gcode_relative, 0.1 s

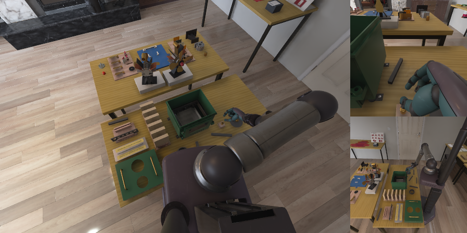R 411 -256 104, 9 57 -82, 100 -7 6, 7, tips 15 30 123, 15 62 125, 6 43 74, -10 40 65, -22 39 59. Base. Camera 5 142 982, 46 -6 -88, -14 -99 0

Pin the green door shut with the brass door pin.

G91 G1 X-2.4 Y0.6 Z-6.8 A1.1 B0.4 C-0.5 S13.0
